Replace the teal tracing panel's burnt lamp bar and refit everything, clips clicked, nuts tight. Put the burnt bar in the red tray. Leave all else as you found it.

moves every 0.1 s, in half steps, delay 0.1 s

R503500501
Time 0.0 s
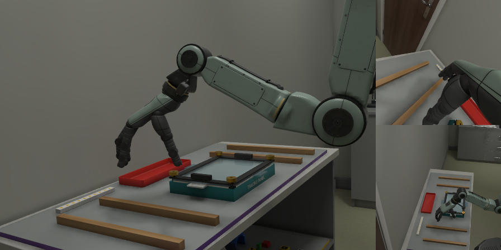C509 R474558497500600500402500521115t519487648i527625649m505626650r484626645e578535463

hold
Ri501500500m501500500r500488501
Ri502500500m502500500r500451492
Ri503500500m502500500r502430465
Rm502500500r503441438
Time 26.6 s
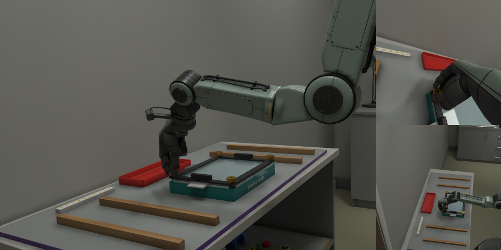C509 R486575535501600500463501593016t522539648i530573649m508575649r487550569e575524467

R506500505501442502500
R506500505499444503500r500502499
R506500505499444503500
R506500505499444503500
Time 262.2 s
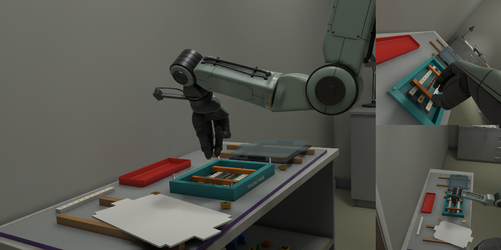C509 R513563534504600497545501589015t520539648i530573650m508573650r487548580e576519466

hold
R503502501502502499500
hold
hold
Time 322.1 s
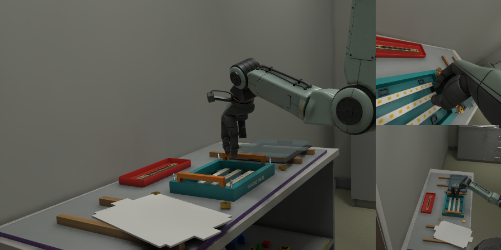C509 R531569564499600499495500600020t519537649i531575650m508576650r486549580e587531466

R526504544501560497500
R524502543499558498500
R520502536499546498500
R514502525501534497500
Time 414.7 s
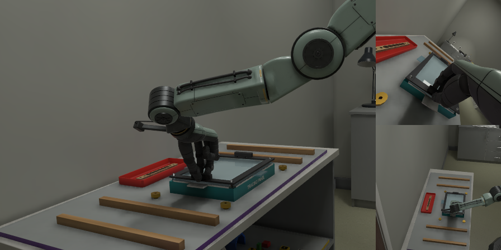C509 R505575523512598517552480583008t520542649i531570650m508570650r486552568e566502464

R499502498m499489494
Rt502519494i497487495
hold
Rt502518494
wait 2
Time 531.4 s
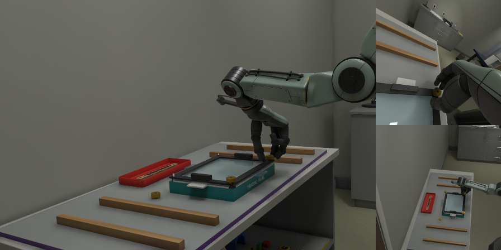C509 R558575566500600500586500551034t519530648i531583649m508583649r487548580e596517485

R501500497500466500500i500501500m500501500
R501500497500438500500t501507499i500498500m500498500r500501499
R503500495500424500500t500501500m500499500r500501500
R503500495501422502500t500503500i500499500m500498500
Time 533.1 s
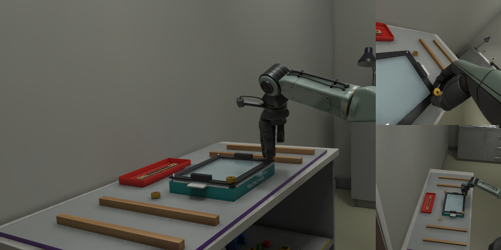C509 R558574566500600500515500599021t520536649i531576650m508577650r487549580e616529470

R499502498500518500500t500506498i500497499m500497498r500500498
R499502498500540500500t501510497i499496498m500496497r500500496
R497500499499560498500t501511497i499495499m500495498
R497500499499568498500r500500496
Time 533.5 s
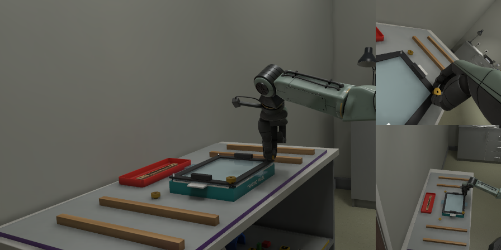C509 R559575566499600500532500595017t519538648i531573650m508575649r487549578e613528473

R499500498499570498500t504510498i499496499r500500497
R501500497499570498500m500494498r500500497
R501500497500564500500m499493498r500501497
R501500497500540500500r500501497
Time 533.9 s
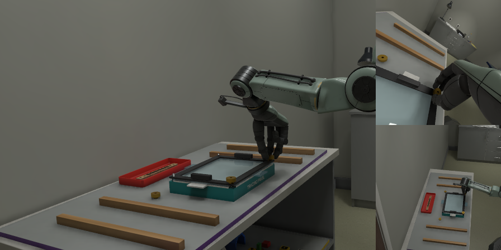C509 R558575566500600500576500565016t518539648i531572650m508577650r487549573e600520482

R501500497499514498500t504509498r500501497
Rt505510497r500501497
Rt505512496i499495498m500493497
Rt504510497i499496499m500495498
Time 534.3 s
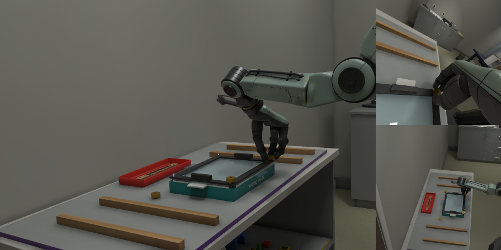C509 R558575566500600500586499551016t518539648i531572650m507575650r487550569e596517485

Rt501503499i500499499m500498499r500500501
Rt500499500i500501500m500501500
hold
Rt500499500i499501500m500501500
Rt500499500m500501500
Rt500497500i500503500m500503500
Rt501493500i500508500m500507500r500499503
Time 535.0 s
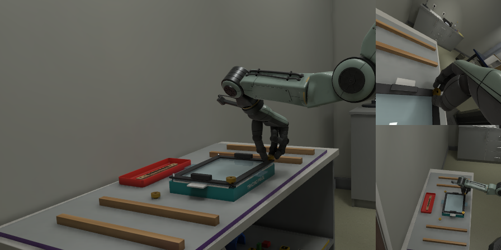C509 R559575566500600500586500551020t518537648i531574649m508577650r486550569e596517486

Ri500510500m500505500r500499506
Ri500506500r500499507
Ri500501500r500499506
Rr500499504
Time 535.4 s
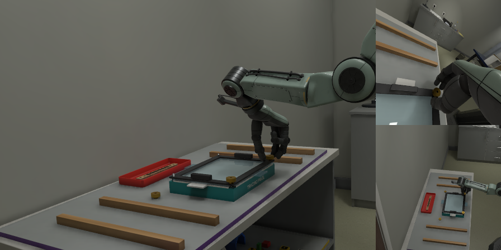C509 R559574566500600500586500551034t519530648i531584649m508582650r487549576e596517486

hold
hold
R499478498500496500500r500500501
R499460498500488500500
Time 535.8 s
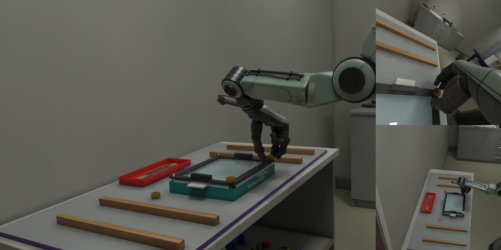C509 R559574566501600500586500551033t519530648i531582649m508582650r487548579e596517485

R502468506500468500500
R506484513500450500500
R509494520500440500500
R510500526500438500500
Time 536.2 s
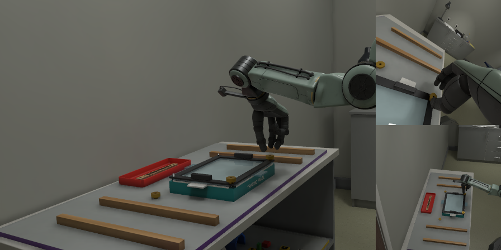C509 R559567568500600500568500573033t519530648i531582649m508582650r487548580e601520482

R513502527501438502500
R511502528501438502500
R511502528503440501500
R511502528503440501500
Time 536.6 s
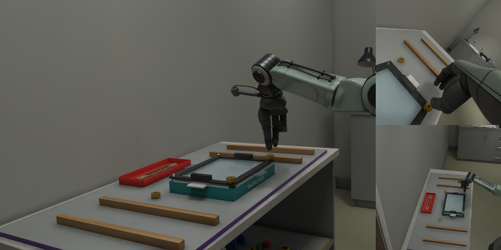C509 R561567575500600499527501596033t519530648i531582649m508582650r487548580e610525479

R511502528501438502500
R511502528501438502500
R512502526503440501500
R512502526501442502500
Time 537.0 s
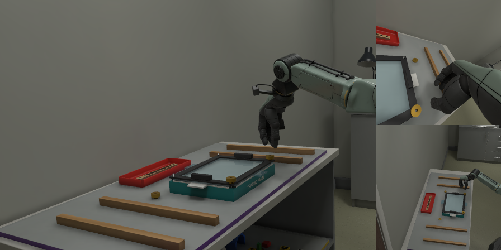C509 R564568581501600499480501598033t519530648i531582649m508582650r487548580e617527479

R510502526501442502500
R511500528501442502500
R511500528501442502500
R511500528501442502500
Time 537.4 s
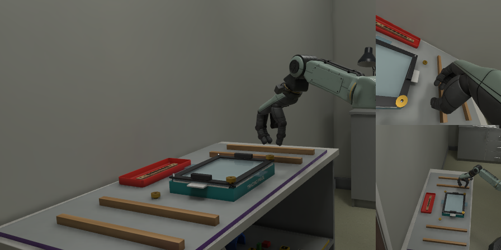C509 R566568588501600500440500580033t519530648i531582649m508582650r487548580e621525485

R508502527499442503500
R508500527498440501500
R509500522500450500500
R507500517501464502500
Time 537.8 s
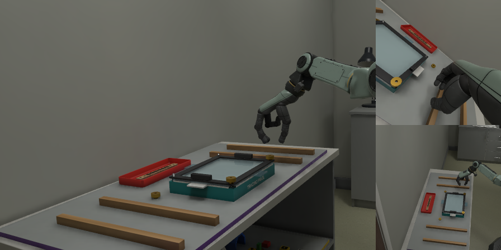C509 R568568594501600500411500546033t519530648i531582649m508582650r487548580e622519499

R504500507499478503500
hold
hold
hold
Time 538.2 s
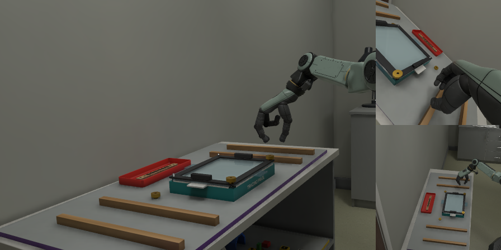C509 R569568596499600500406500534033t519530648i531582649m508582650r487548580e622514506

hold
B505500500
B515500500
B528500501
B539500502
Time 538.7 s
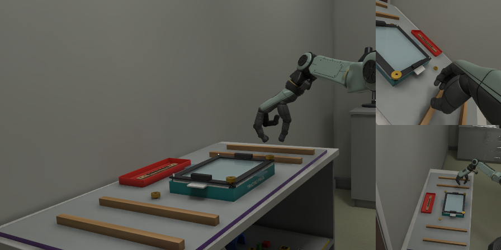C509 R567567597499600500406499534033t519530648i531582649m508582650r487548580e620514507

B547500502
B552500501
B553500501
B550500502
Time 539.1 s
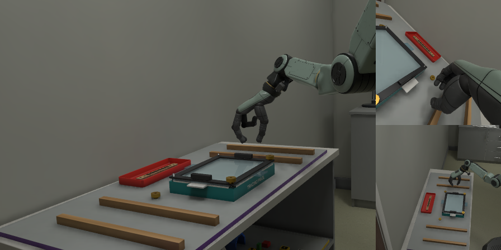C509 R547568601499600500406499534033t519530648i531582649m508582650r487548580e601514510

B544500502
B534500500
B522500500
B509500499
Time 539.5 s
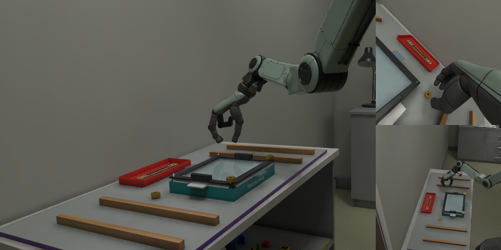C509 R528568605500600500406500534033t519530648i531582649m508582650r487548580e581513515

hold
hold
R504502505500500500500
hold
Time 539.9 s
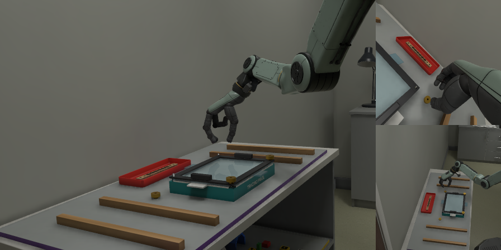C509 R526567604499600500406499534033t519530648i531582649m508582650r487548580e579513516

hold
hold
hold
hold
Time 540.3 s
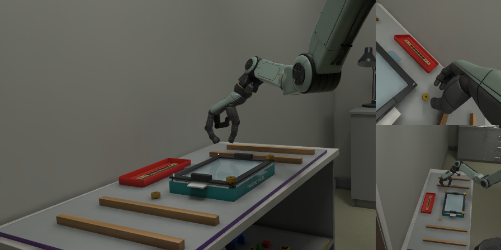C509 R527568606499600500406500534033t519530648i531582649m508582650r487548580e579513516

hold
hold
R501512502e503504510
R499526498e502522508
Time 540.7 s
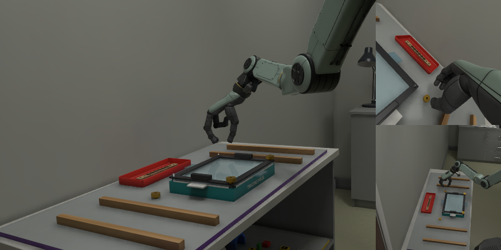C509 R526568606500600500406500534033t519530648i531582649m508582650r487548580e579513516

R496540493e504534507
R494546495e504536507
R497540499e503534510
R500526500e503522510
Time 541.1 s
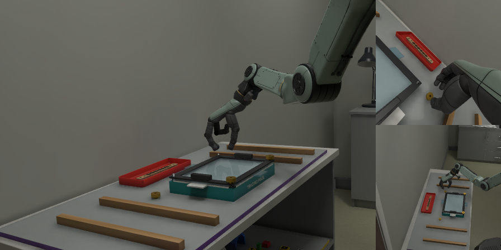C509 R526575605500600500406500534033t519530648i531582649m508582650r487548580e579521516

hold
hold
hold
hold
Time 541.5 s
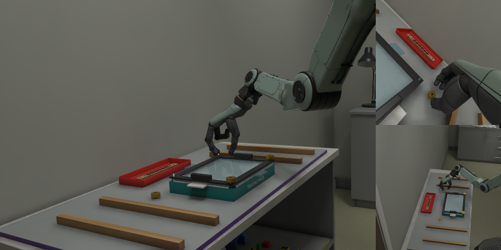C509 R527578606500600500406500534033t519530648i531582649m508582650r487548580e579524516

hold
R495508497
R492514494
hold
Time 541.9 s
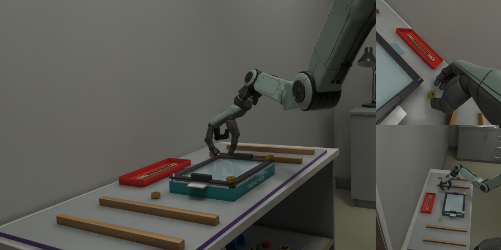C509 R526579605500600500406500534033t519530648i531582649m508582650r487548580e579524516

hold
hold
R497502499
R497504499m501499500
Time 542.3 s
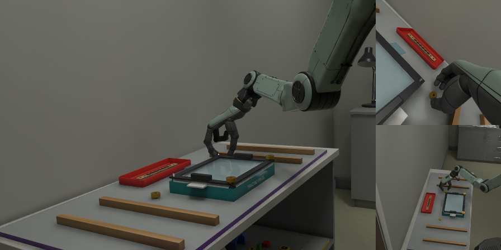C509 R526580605500600500406500534033t519530648i531582649m508582650r487548580e579524515

R498510501t501501500
R499518503t501506499i500498500m500497499r500500498
R499524503t501501500i500499500m500499500r500501500
R498524501t501504500i500498500m500497500r500500499
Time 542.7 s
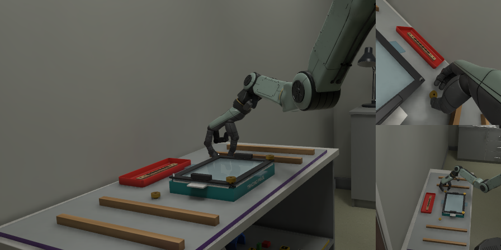C509 R526582606500600500406500534031t519531648i531582649m508581649r487548579e579524516

R498522501t500497501i500500501m500501500r500500501
R499520498t500501500i500499500m500499500
Rt500498500i500501500m500502500
Rt500499501
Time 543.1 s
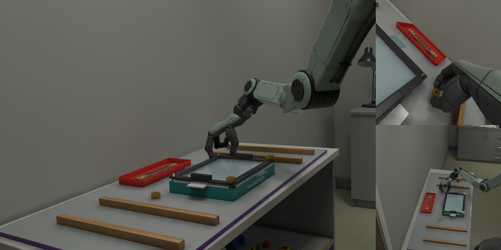C509 R526586606500600500406500534029t520532648i531581650m508580649r487548579e579524517

Ri500501500
hold
R497504499t500501500i500499500m500499500
Rt500504500i500495500m500495500
Rt500508500i500492500m500492500
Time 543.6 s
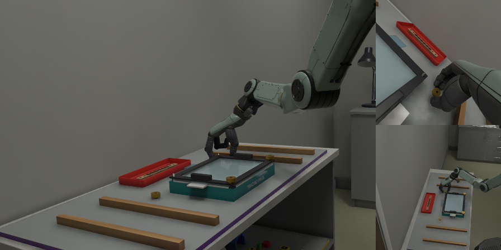C509 R526586606500600500406500534029t520532649i531581650m508581649r487548580e579524517

Rt500511500i500490500m500490500
Rt500504499i500499500m500499500
Rt500509497i499498499m500499499r500500498
Rt501516495i499495498m499496498r500500496
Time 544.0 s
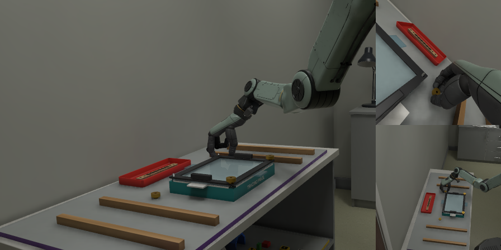C509 R526586606500600500406500534019t520536649i531575650m508574650r487548579e579523517

Rt501519494i499492497m499493497
R497500497500498500500t501516495r500500496
R497486497500494500500i498491498m500492497r500500497
R497468499500488500500r500500497
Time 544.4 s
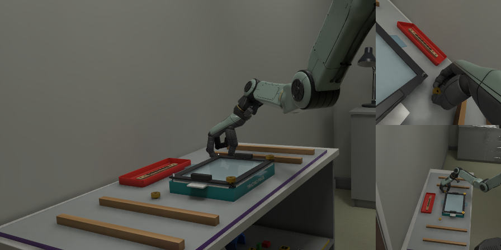C509 R526586606500600500406500533015t520540648i531574649m507574649r487549575e579523517

R497456499500472500500r500501497
R497456499500454500500i499491497r500501497
R497454499500444500500
R499456496500442500500r500501497
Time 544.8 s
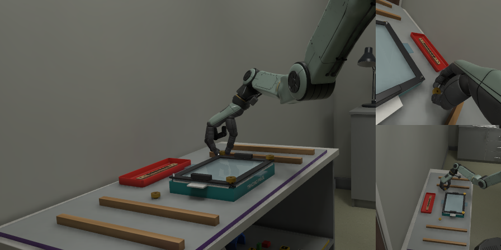C509 R526577606500600500400500507015t520539648i531574650m508573649r487549571e578518522

R495468485499442498500
R491480471497442499500
R485492461498442501500r500502499
R483498453500442500500
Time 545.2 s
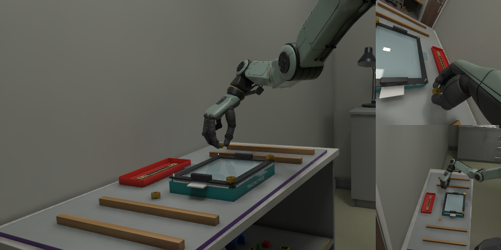C509 R525570602500600500407500464015t520539648i531573650m508573649r487550568e574506533

R484502448499442498500
R485502452497444499500
R490504461497458499500
R493504471499472498500
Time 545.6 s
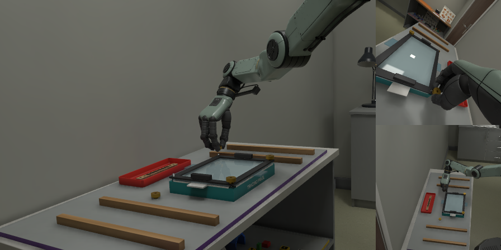C509 R521571593499600500430500429015t520539648i531573650m508573649r487552568e567497537

R497504482499486498500
hold
R501500496500500500500
hold
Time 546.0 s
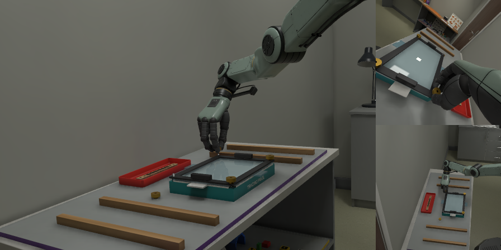C509 R521571591500600500436500423015t520539648i531573650m508573649r487552568e565494538

hold
R498500494
hold
R498500492
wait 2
